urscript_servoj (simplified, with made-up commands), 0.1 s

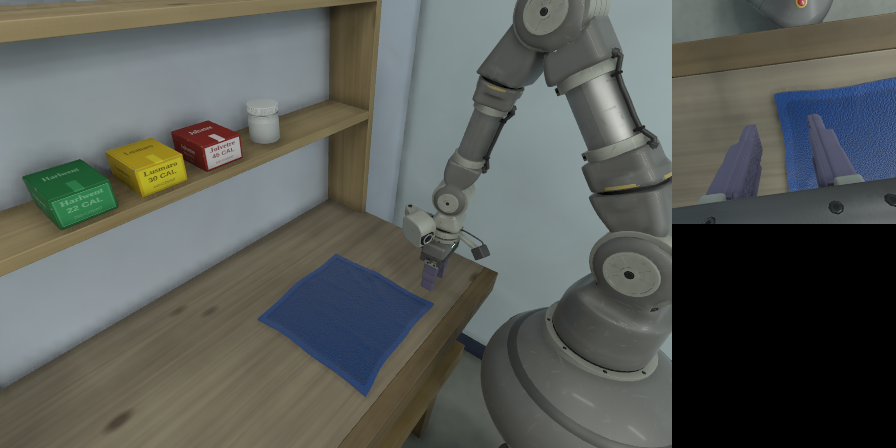R joints -32 33 5 139 -18 8 6, 284 193 92, 1 1 -100, -75 66 0, 44. Torso joints 241. Camera -353 480 703, 81 -8 -58, -8 -100 2
servoj([-0.5637, 0.5747, 0.0901, 2.4222, -0.3212, 0.1380, 0.1123])
rq_move(136)
set_torso([0.241])

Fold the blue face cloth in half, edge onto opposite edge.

servoj([-0.5714, 0.5933, 0.0739, 2.4259, -0.3268, 0.1315, 0.1124])
rq_move(149)
